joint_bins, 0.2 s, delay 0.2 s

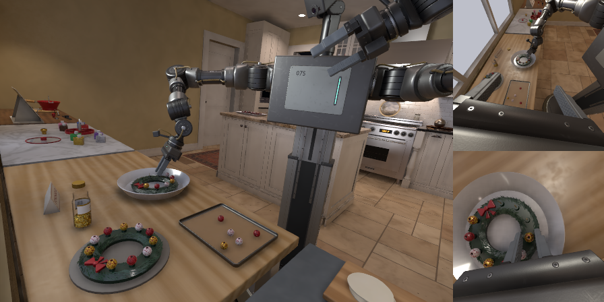R joints 83 73 -120 118 -48 -45 -19, 420 -513 45, 38 -28 -88, -59 -81 0, 25. L joints 95 39 -58 111 -63 30 -107, 465 64 477, -7 -83 -56, -95 23 -22, 110. Torso joints 777. Camera 1078 147 389, -85 -46 -25, -49 87 9

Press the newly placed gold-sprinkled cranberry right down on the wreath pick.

135 127 132 133 111 131 140 59 128 128 128 128 128 128 128 255 128
